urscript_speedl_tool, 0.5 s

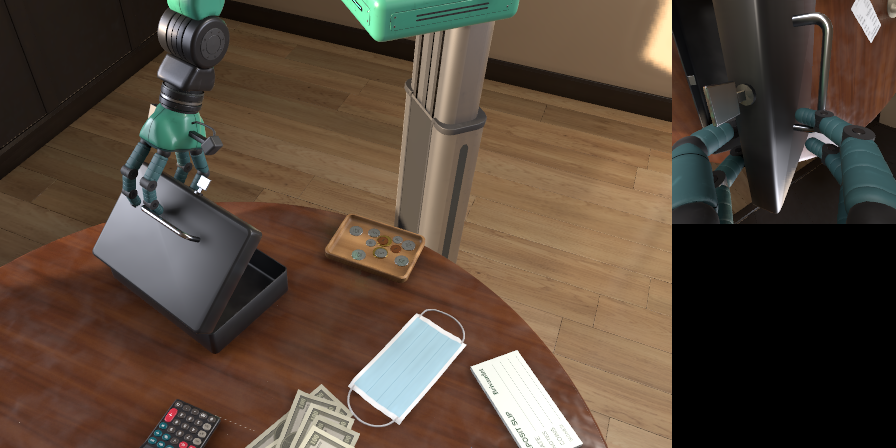R -263 660 718, -28 89 -35, -57 -45 -69, 44, tips 18 -40 147, 18 19 146, -18 31 147, -18 -31 147. Camera 821, 0 70 71, 100 0 0

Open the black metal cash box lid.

speedl(in_tool([-0.001, 0.084, 0.012, -0.01, -0.01, -0.01]), a=5)
rq_move(205)
set_thumb([0.000, 0.023, -0.002])
set_index([0.000, -0.015, -0.004])
set_middle([0.000, -0.021, -0.004])
set_ring([0.000, 0.021, -0.004])
